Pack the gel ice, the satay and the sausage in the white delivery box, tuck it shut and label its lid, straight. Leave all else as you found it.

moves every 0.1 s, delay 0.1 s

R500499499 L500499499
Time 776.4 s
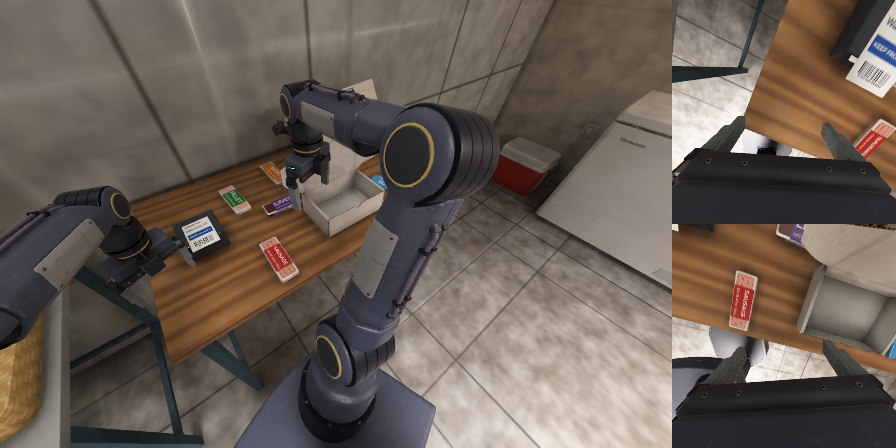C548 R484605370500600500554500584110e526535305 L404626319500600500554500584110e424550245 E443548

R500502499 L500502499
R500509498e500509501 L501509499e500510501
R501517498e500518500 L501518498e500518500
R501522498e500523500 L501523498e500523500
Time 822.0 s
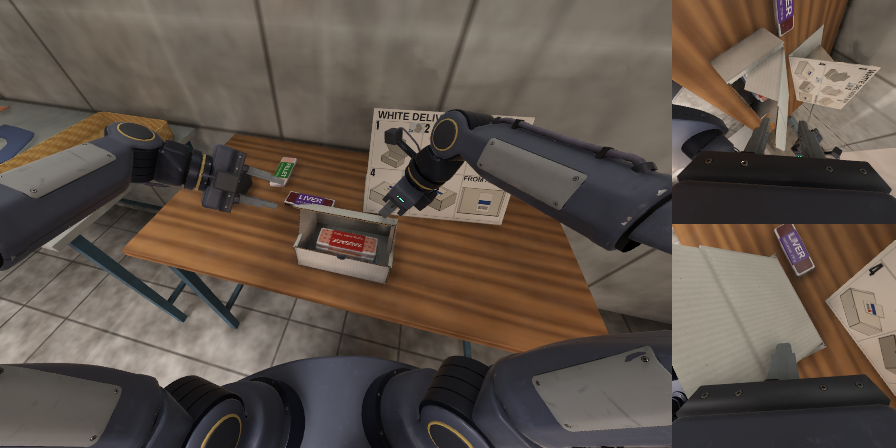C550 R527600343466592519559505581000e575534260 L471585342581554521529432567040e421534253 E497550

R513486524500478494500 L503493500491496494500
R521489531499473488500 L501497499496498497500
R519494526498478488500e472501536
R509498511499490494500
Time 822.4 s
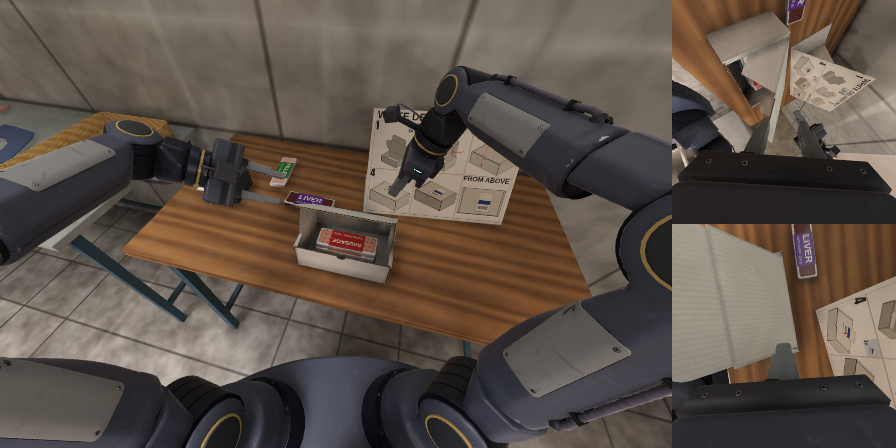C550 R533595354472596508529500596000e567533271 L472583342584551519519438576040e422534255 E497550

hold
hold
hold
R500499500
R498501502 L501501497502500500500
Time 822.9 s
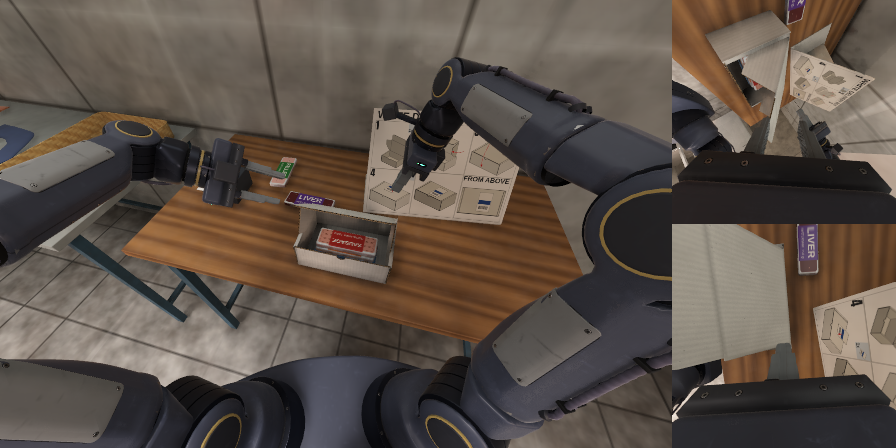C550 R534595356475597506525500597000e563533275 L472583342584550519519438576040e421534255 E497550

R491506507 L501506491506500499500
R482513514 L506511484509500498500
R473520522 L517512481509500497500
R468524527 L530508481507500498500
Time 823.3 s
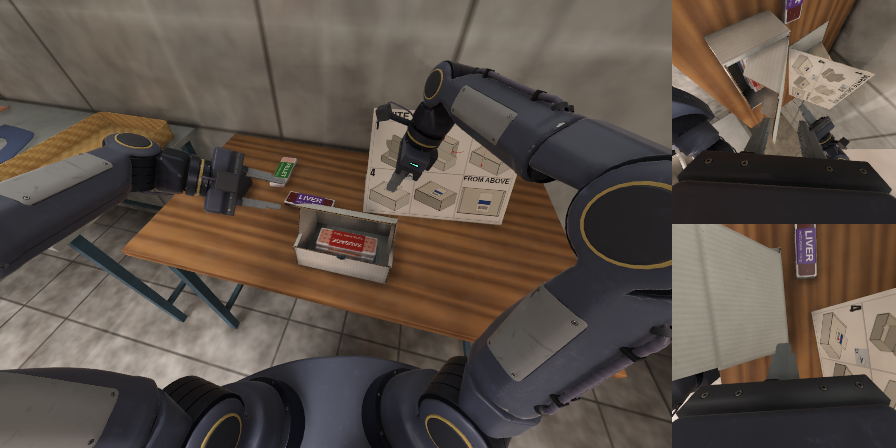C550 R531598359475597506525500597000e560534279 L473585339585548523518433572040e420534251 E497550

R466525528 L538504484
R469523526 L539500487
R475519521 L534499490
R483513515 L523499493501500500460
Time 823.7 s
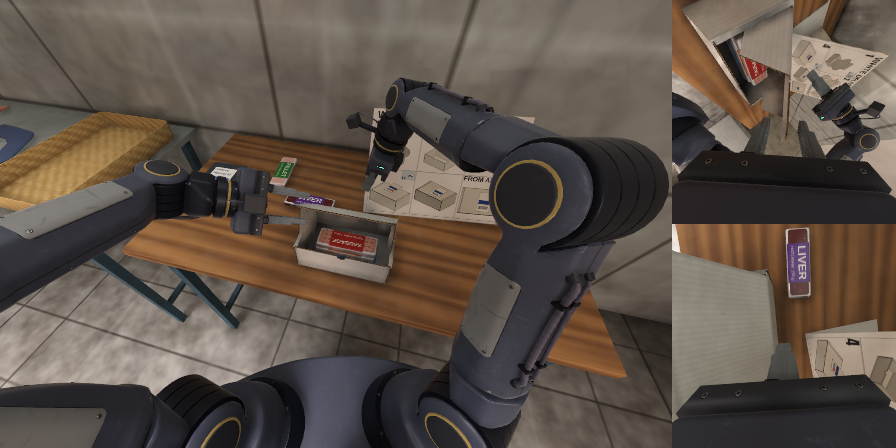C550 R517608370475597506525501597000e550538292 L487588333586545526517428567040e419535246 E497550

R492505506 L511499496
R497501501
R500499499
L500500499
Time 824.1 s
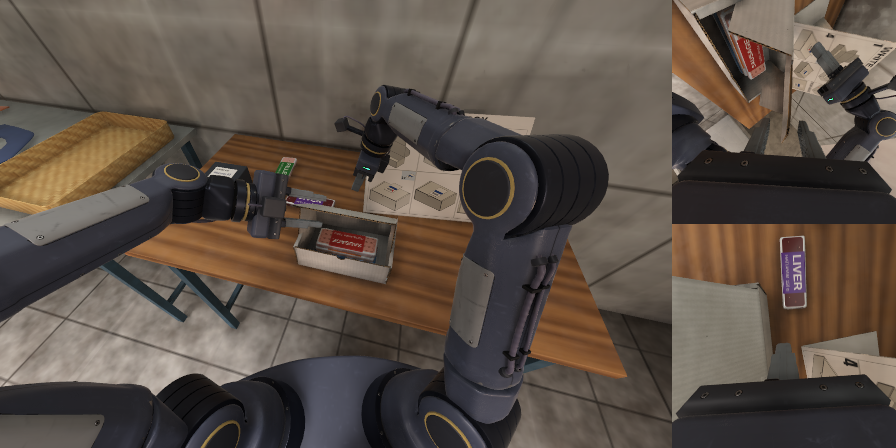C550 R513611374475597506525500597000e547540296 L493587331586545526517428567038e419535246 E497550

hold
hold
hold
R500502499 L500500499502500500500
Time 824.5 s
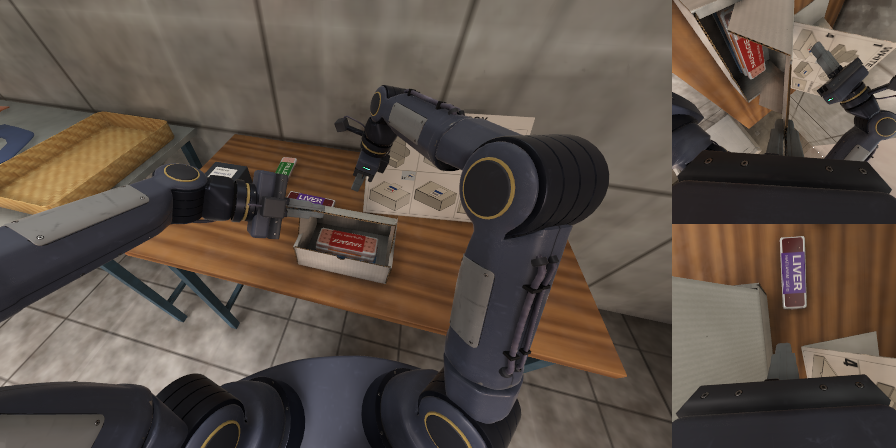C550 R513611374475597506525500597000e547540296 L493588331586544526517428567002e419535246 E497550

R497508498 L500502498509500498500
R494515497 L500503497517500496500
R493519497 L500505497523500494500
R493520498 L500506497527500493500
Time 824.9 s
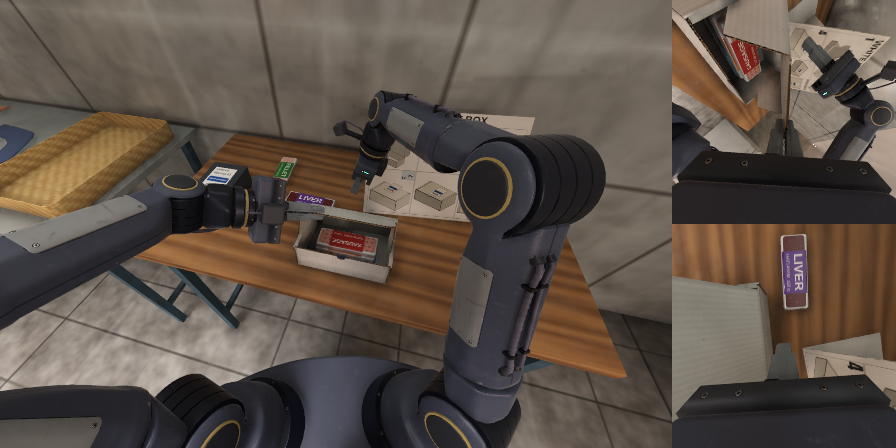C550 R512614374475597506525500597000e546540296 L493588331587538531515420558002e418535244 E497550

R493519498 L500508498529501492500
R494518497 L501508499529501492500
R494517495e493501502 L501508501530500492500
R495514493 L502508503529500493500
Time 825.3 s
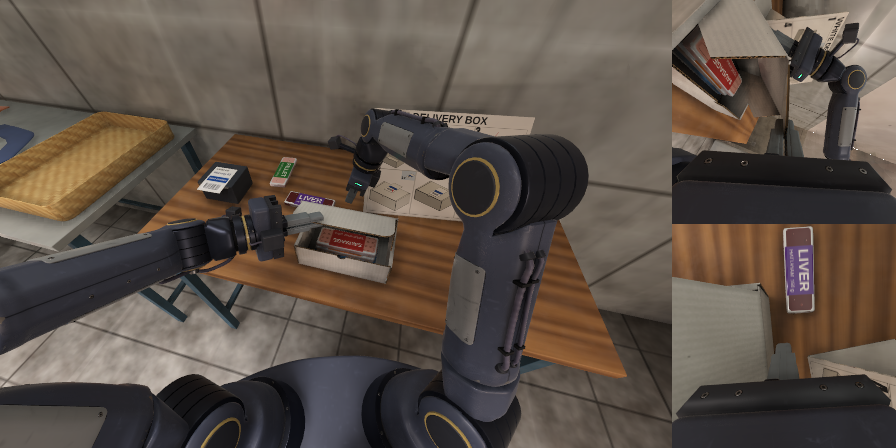C550 R509623373475597506525500597000e545541298 L493592330590516541506403523002e420534248 E497550

R495508491 L502508504528500493500e522500557
R497504490 L502507505526500493500
L502506505523500494500
L501504504518499495535
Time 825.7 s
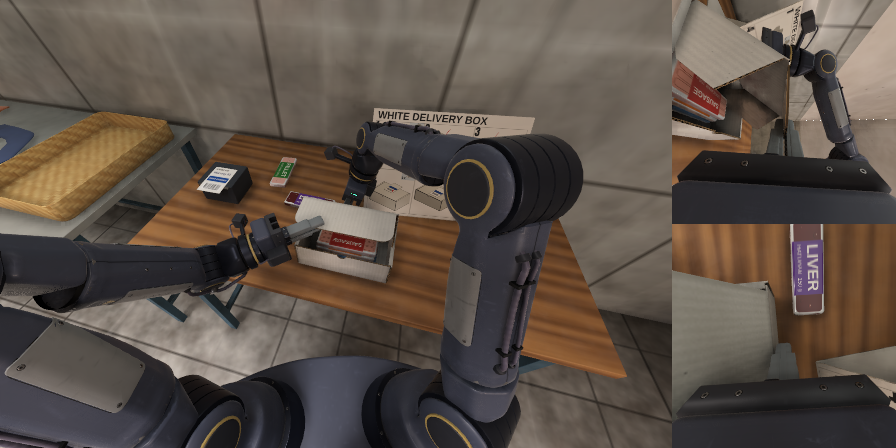C550 R507627370475597506525500597000e543541297 L493596332590491542497401486002e427534268 E497550

L501502502511499497500
hold
hold
hold
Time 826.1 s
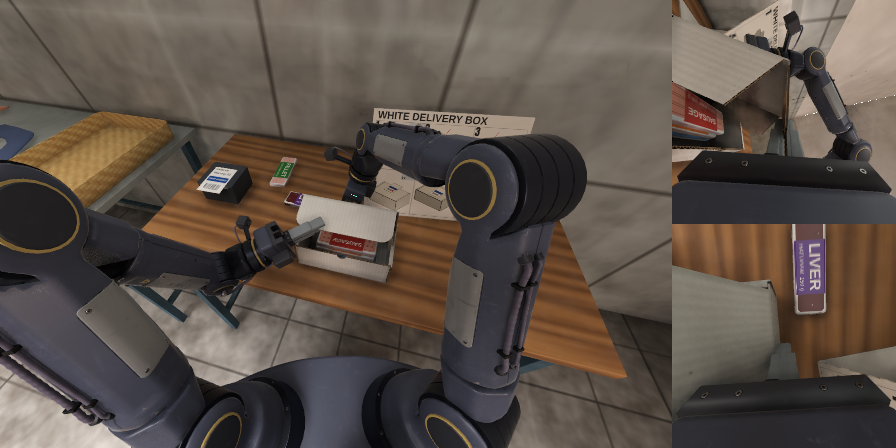C550 R506627370475597506525500597000e543541297 L493597333589480541493405470004e430537279 E497550

hold
hold
hold
L501504499497501501500
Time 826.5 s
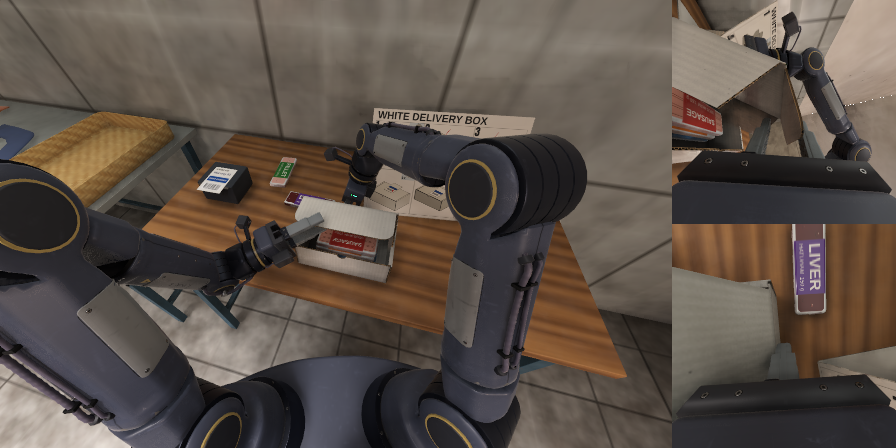C550 R506627370475597507525500597000e543541297 L493597333589480541492405470037e430537280 E497550

L502515502488501503500
L502524504478500506500
L501522503473500507500
L501517501471500508500
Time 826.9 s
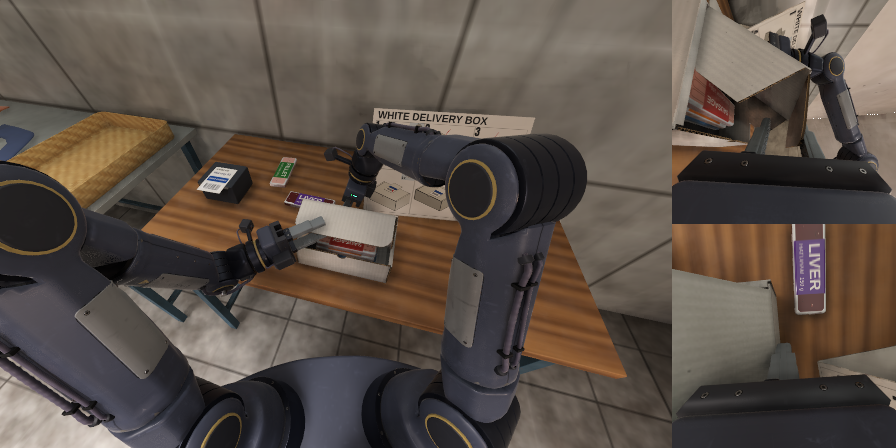C550 R507627370475597507525500597000e543541297 L494603334590493543497401490038e430537279 E497550

L501515500471500508500
L500515500471500509500
L500515498471500509500
L500515497470499509500
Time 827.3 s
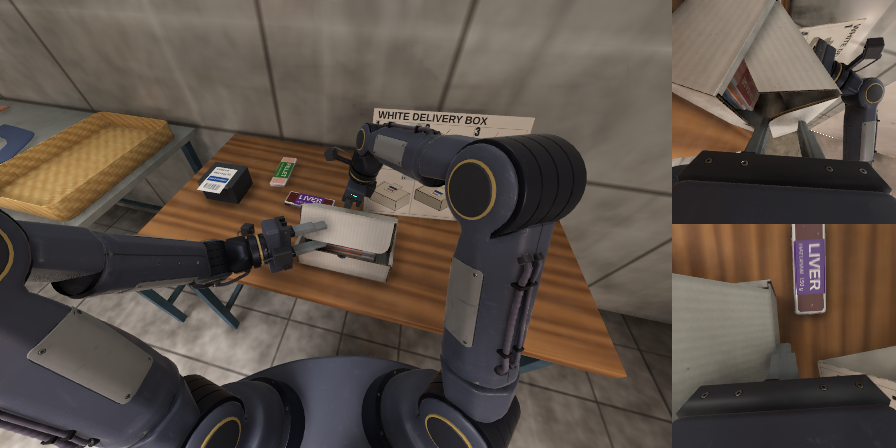C550 R507627370475597507525500597000e543541297 L494609334590519539507404529038e428534269 E497550

L499515494470499508500
L498515493472499508500
L497515492474499507500
L497515492478499507500
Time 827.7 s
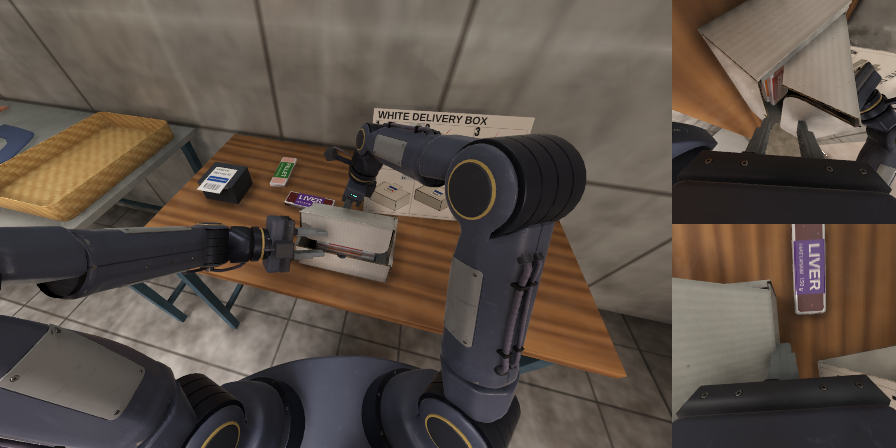C550 R507627370475597507525500597000e543541297 L493615331587542528516424563037e427533264 E497550

L498516492483500505500
L498515493489500503500
L498511493493500502500
R500496498 L498508493
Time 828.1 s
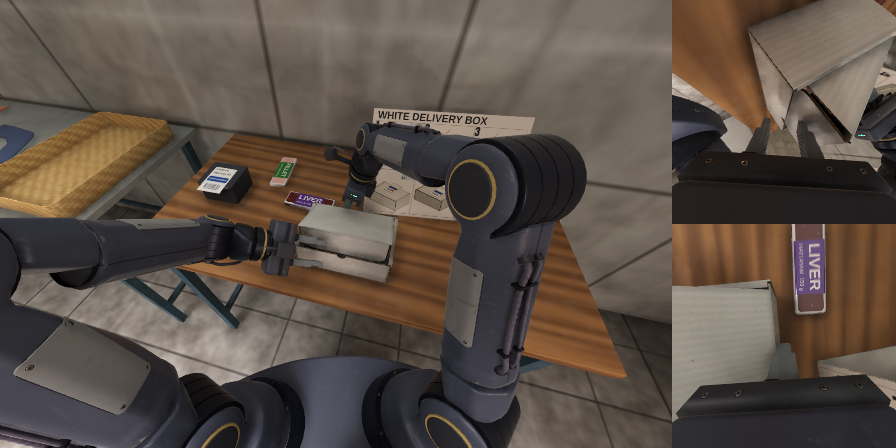C550 R506627370475597507525500597000e543541297 L492621328584551518520441578037e429533266 E497550

R502487499 L499506495498499501500
R502477495 L499504497
R499474483 L500502498
R495476467 L500501499
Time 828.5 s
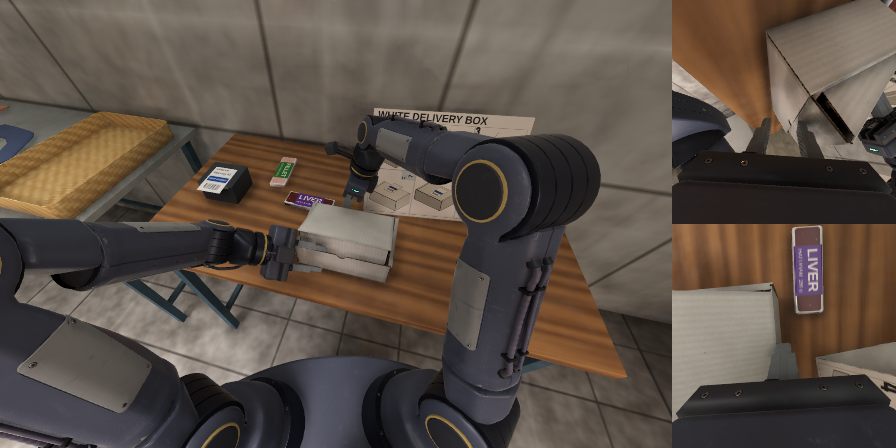C550 R507621369475597507525500597000e544540295 L492623326583553516520443580037e429533267 E497550

R495479452
R496485447
R494495462
R497506482 L501500497500501501500
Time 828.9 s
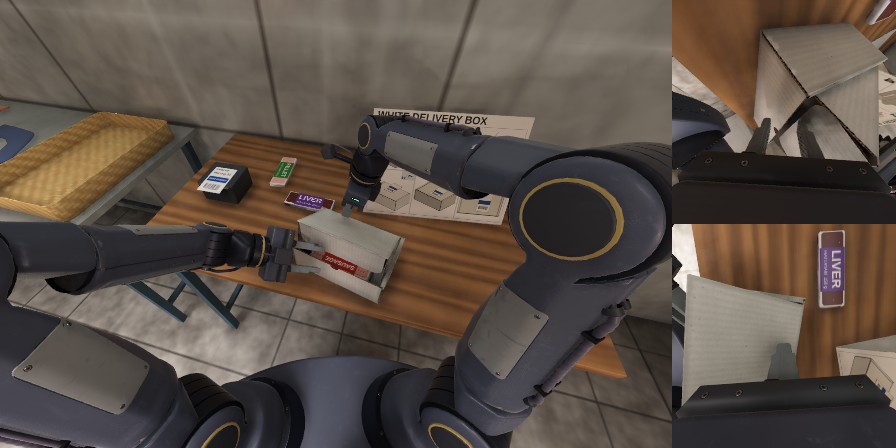C550 R506614352475597507525499597000e551534282 L491623326583552518519442579037e428533266 E497550

R499514494 L491497489501501500500
R499515495 L481491484503500500500
R500518496 L471484486505499499500
R501517497 L466478496506499499500
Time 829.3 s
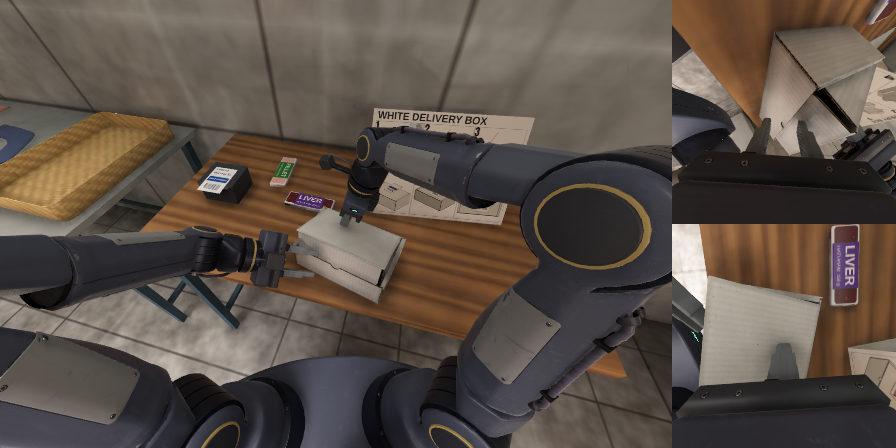C550 R505618349474596506525500597000e552533280 L486622322583552519520440578037e426533261 E497550

R502517499 L465476512506499499500
R502519499 L467477526506499500510
R502519499 L469481533505499500500
R502519499 L466485535505499500500
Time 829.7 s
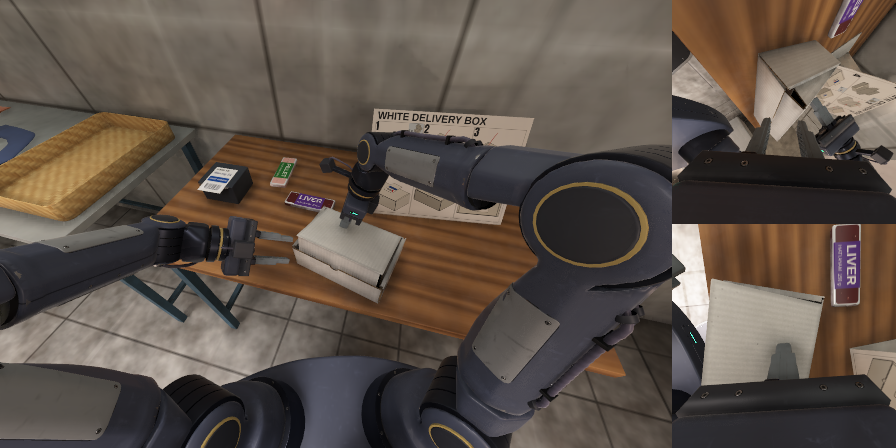C550 R505620349474596507525500597000e552533281 L472612328583549525518434573037e421534253 E497550

L464491533506499499500
R502503500 L462496532506499499500
R502493500 L461502531506499499500e508504538
R506482500 L461504531505499500500
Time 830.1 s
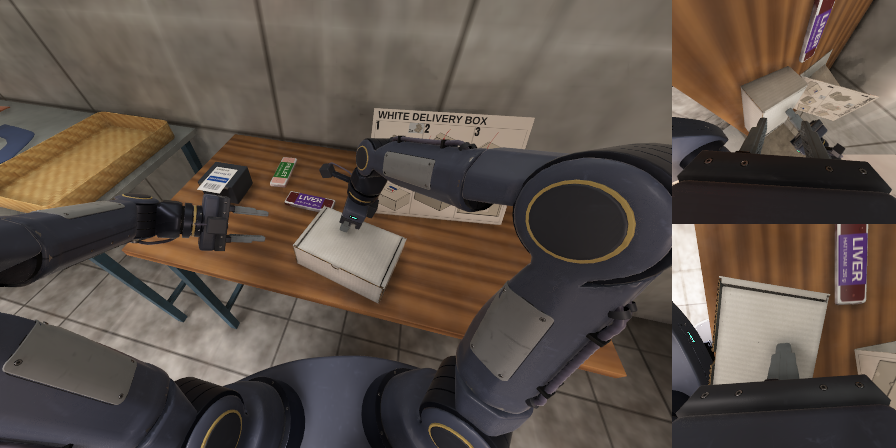C550 R505623349474596506525500597000e552534281 L457609342584546529516428568047e423534262 E497550

R516471500e509496487 L462505530506499500500
R527470500 L461506529506499500500
R538478500 L461507529506499499500
R545486500 L461506530505498499500
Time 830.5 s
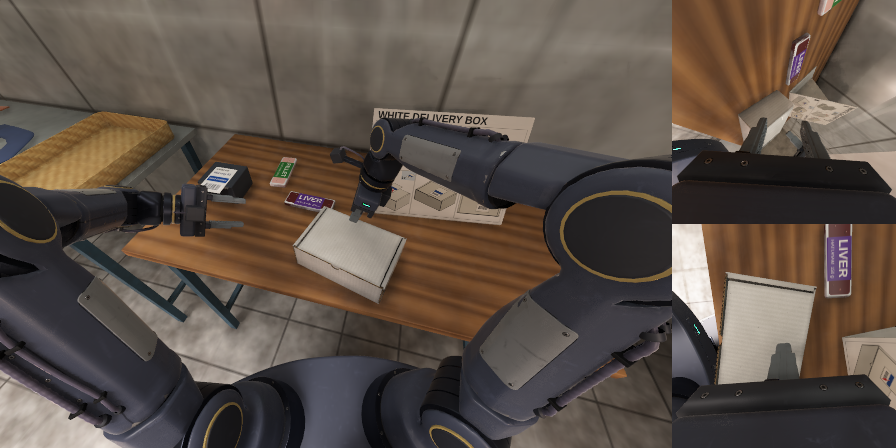C550 R512612349475596507525500597000e555532277 L441612354583544534515423562047e424538278 E497550

R548491500 L462506530505498499500
R544492500 L461506530506499500500
R534494500 L461506530506499500500
R524496500 L461506530506498499500
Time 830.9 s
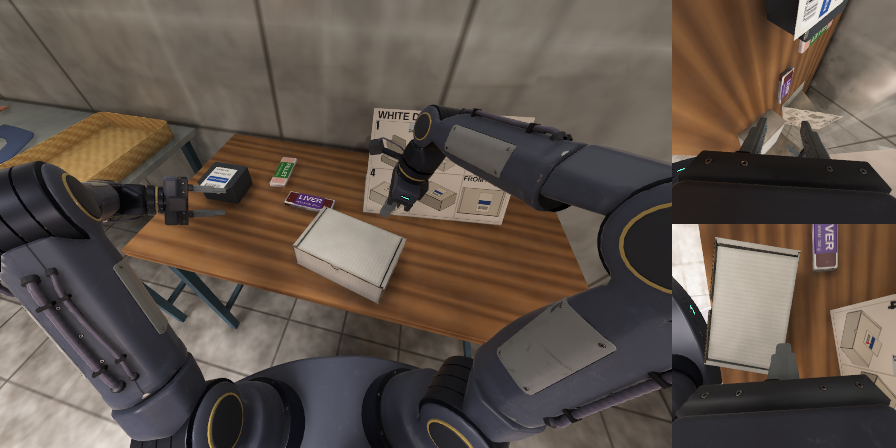C550 R530609349474596507525500597000e564532272 L424615366583540538514418556047e419547292 E497550

R512498499 L461506529505498499500
L463506528505499499500
R500500499 L469504523505499500500
L478503517
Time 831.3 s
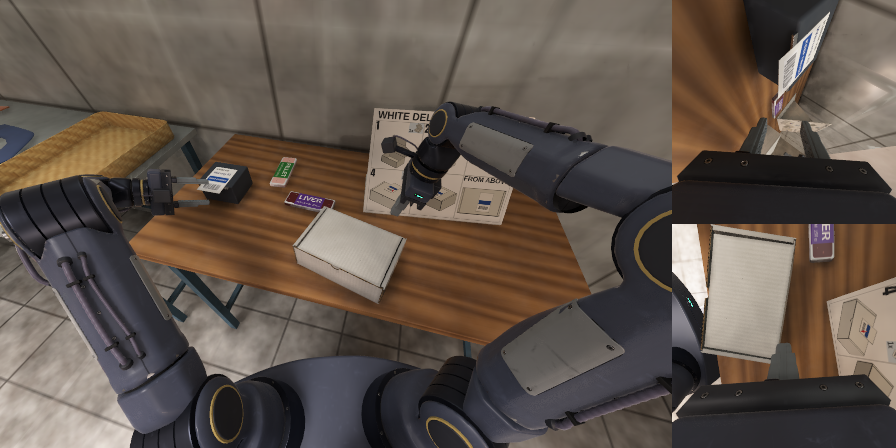C550 R535608349475596506525500597000e566533271 L409617378583537541512415551047e411560303 E497550

L489500508502499500500
hold
hold
hold
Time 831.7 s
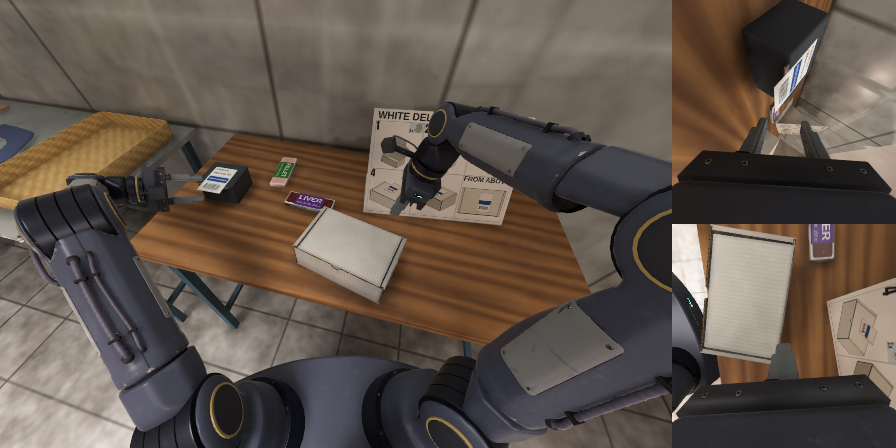C550 R535608349475597506525500597000e566533271 L404618382583535543512413549047e407566306 E497550

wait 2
R502500499
L501499500
hold
L501499499
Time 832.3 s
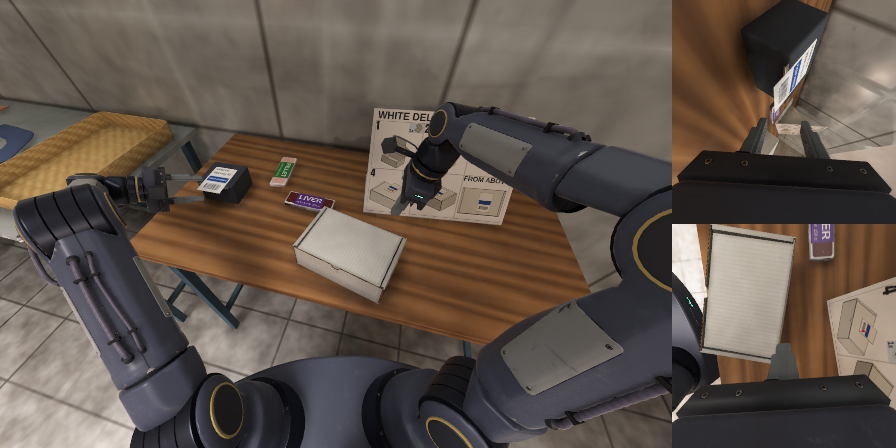C550 R535608349475597506525500597000e566533271 L405618382583535543512413549047e407566305 E497550

hold
L501499499
L502502506e503506507
L503507514
L505510519
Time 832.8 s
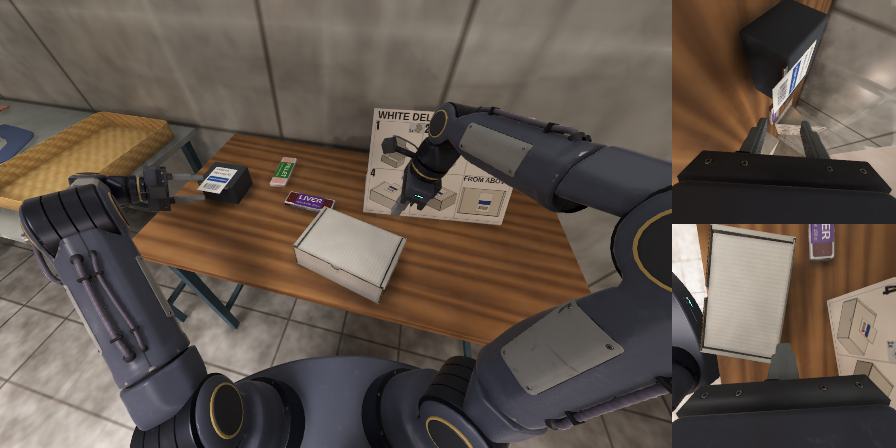C550 R535608349475597506525500597000e566533271 L405619383583536543512413549047e408567306 E497550

L504510518
L503506511
L502502505
L501499500
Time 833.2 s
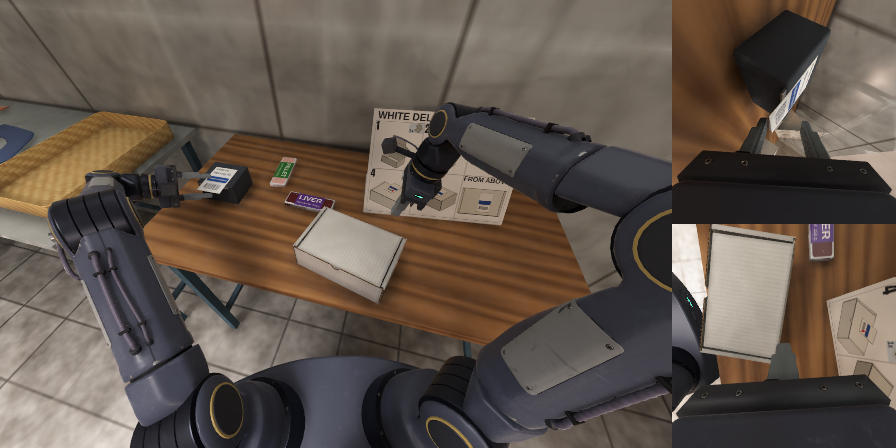C550 R535608349475597506525500597000e566533271 L406622390583536543512414549047e408573311 E497550

L501499499500499500460
L501499499500499500460
L501499499500500500460
hold
